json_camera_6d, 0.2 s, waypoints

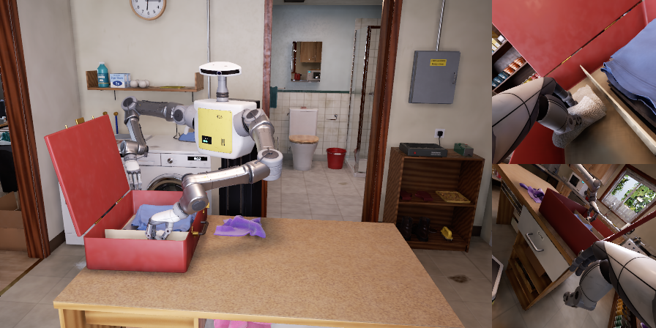R -561 125 1993, 4 99 13, 37 11 -92, 44, tips 14 21 134, 25 81 135, 6 81 135, -12 81 132. L -322 284 1421, -21 94 28, 98 21 1, 1, tips 18 -44 133, 25 -62 136, 7 -61 135, -12 -54 131. Base. Camera 729, 1 -96 -27
{"right": {"position": [-0.561, 0.125, 1.993], "rotation": [0.927, -0.085, 0.365, 0.373, 0.110, -0.921], "gripper": 0.044, "thumb": [0.014, 0.021, 0.134], "index": [0.025, 0.081, 0.135], "middle": [0.006, 0.081, 0.135], "ring": [-0.012, 0.081, 0.132]}, "left": {"position": [-0.322, 0.284, 1.421], "rotation": [0.052, -0.270, 0.961, 0.977, 0.213, 0.007], "gripper": 0.001, "thumb": [0.018, -0.044, 0.133], "index": [0.025, -0.062, 0.136], "middle": [0.007, -0.061, 0.135], "ring": [-0.012, -0.054, 0.131]}, "base": [0.000, 0.000, 0.000]}

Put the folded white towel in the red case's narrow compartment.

{"right": {"position": [-0.562, 0.125, 1.994], "rotation": [0.927, -0.086, 0.365, 0.373, 0.110, -0.921], "gripper": 0.044, "thumb": [0.014, 0.021, 0.134], "index": [0.025, 0.081, 0.135], "middle": [0.006, 0.081, 0.135], "ring": [-0.012, 0.082, 0.132]}, "left": {"position": [-0.315, 0.291, 1.423], "rotation": [0.053, -0.265, 0.963, 0.980, 0.198, 0.000], "gripper": 0.000, "thumb": [0.023, -0.083, 0.111], "index": [0.020, -0.035, 0.123], "middle": [0.006, -0.047, 0.129], "ring": [-0.012, -0.054, 0.131]}, "base": [0.000, 0.000, 0.000]}
